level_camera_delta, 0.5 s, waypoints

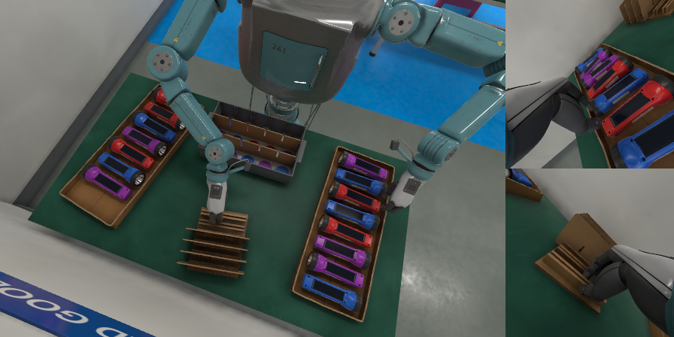R -73 829 176, -4 98 -21, -16 -22 -96, 13, tips 15 33 124, 21 62 126, 4 62 125. L 448 758 205, -1 100 0, 36 0 93, 9, tips 15 -30 124, 15 -64 125, 6 -44 74. Base. Camera 1642, 4 93 38, 100 -5 0

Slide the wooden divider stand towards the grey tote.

R520501556501513500487t501513496i499490497m500494498 L500500500500500500501t500500500i500499500m500500500 B500500500
